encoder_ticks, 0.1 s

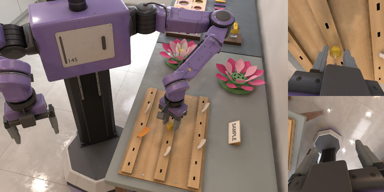R joints 152 48 41 119 -28 -92 77, 421 -212 234, 0 0 -100, 0 -100 0, 94. L joints 90 69 77 129 -70 -96 -155, 388 237 47, 0 0 -100, 90 44 0, 40. Torso joints 697. Base. Camera 958 -93 840, -66 25 -70, 35 94 1
3774,2593,2515,3399,1728,999,2926,94,3072,2837,2921,3513,1257,961,284,40,697,0,0,2048

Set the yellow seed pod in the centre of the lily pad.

3773,2593,2516,3399,1729,999,2926,94,3072,2837,2921,3512,1258,961,284,21,697,0,0,2048
